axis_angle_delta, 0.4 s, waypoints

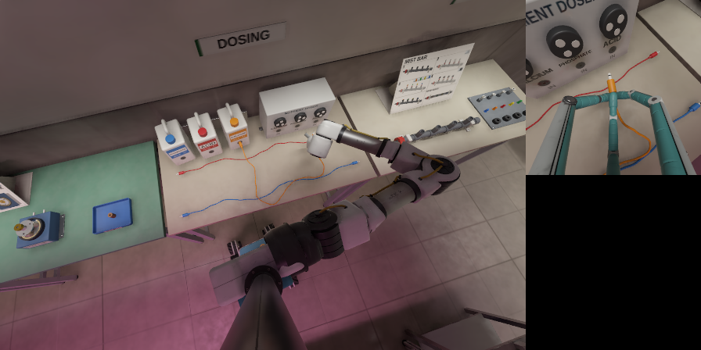R 438 -483 120, 45 -35 -82, -86 -43 -29, 9, tips 0 -8 200, 10 4 200, 12 -7 186. Base. Camera 31 -34 1079, 33 -14 -93, -39 -92 -1

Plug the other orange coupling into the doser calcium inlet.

position: 5.6 12.2 -4.5; rotation: 0.01 0.00 1.00 28.4; gripper: 0.0; thumb: 0.0 1.0 -0.3; index: -1.0 -1.2 -0.5; middle: 0.0 0.0 0.0
base: 0.0 0.0 0.0
